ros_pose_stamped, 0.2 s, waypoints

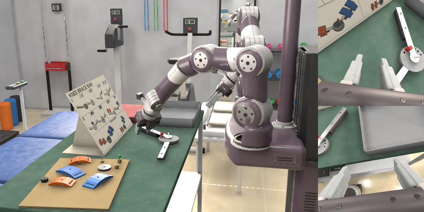R 251 -443 134, 64 0 -77, 0 -100 0, 94. L 500 -78 98, 40 -54 -74, -80 -60 0, 37. Base. Camera 89 1379 614, 22 -94 -26, -98 -22 -2
right_pose: {position: {x: 0.2508, y: -0.4427, z: 0.1343}, orientation: {x: 0.940, y: -0.001, z: 0.341, w: 0.002}}
right_gripper: {position: 0.0940}
left_pose: {position: {x: 0.4997, y: -0.0777, z: 0.0979}, orientation: {x: 0.834, y: -0.419, z: 0.320, w: 0.160}}
left_gripper: {position: 0.0374}
base: {forward: 0.0000, left: 0.0000, turn_left: 0.000}

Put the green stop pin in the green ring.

right_pose: {position: {x: 0.2504, y: -0.4421, z: 0.1348}, orientation: {x: 0.940, y: 0.003, z: 0.340, w: 0.001}}
left_pose: {position: {x: 0.5168, y: -0.0268, z: 0.0986}, orientation: {x: 0.833, y: -0.429, z: 0.310, w: 0.162}}
base: {forward: 0.0007, left: -0.0002, turn_left: -0.001}
